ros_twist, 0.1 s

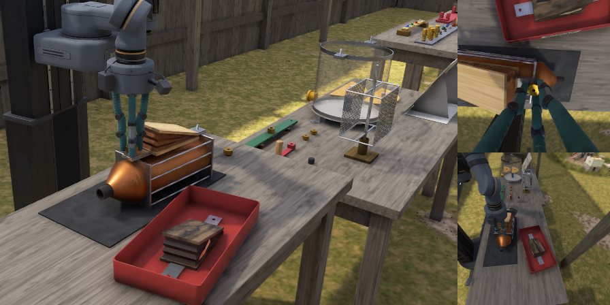R 385 -289 144, 0 0 -100, 58 -82 0, 25. Base. Camera 994 -1246 638, -33 85 -40, 92 39 6

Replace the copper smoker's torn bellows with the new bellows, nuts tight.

twist: {linear: {x: 0.000, y: 0.000, z: 0.000}, angular: {x: 0.00, y: 0.00, z: -2.01}}
gripper: {position: 0.016}
cmd_vel: {linear: {x: 0.000, y: 0.000}, angular: {z: 0.00}}
